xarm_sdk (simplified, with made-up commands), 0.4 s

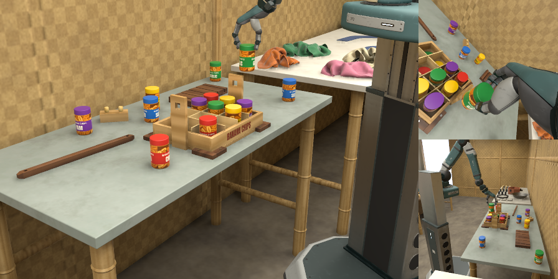R 300 -358 270, -1 0 -100, 54 -84 0, 47, tips 15 15 124, 21 78 125, 4 77 125. Base. Camera 1158 1019 572, -43 -83 -37, -89 46 -1
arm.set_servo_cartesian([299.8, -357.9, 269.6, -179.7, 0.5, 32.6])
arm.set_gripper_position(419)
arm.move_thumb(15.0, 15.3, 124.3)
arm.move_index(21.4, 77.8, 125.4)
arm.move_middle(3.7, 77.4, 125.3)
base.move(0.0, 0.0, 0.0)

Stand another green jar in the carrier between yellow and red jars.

arm.set_servo_cartesian([385.2, -292.3, 264.3, -179.7, 0.1, 46.4])
arm.set_gripper_position(283)
arm.move_thumb(15.9, 27.2, 122.4)
arm.move_index(21.0, 70.5, 124.5)
arm.move_middle(4.0, 74.4, 125.0)
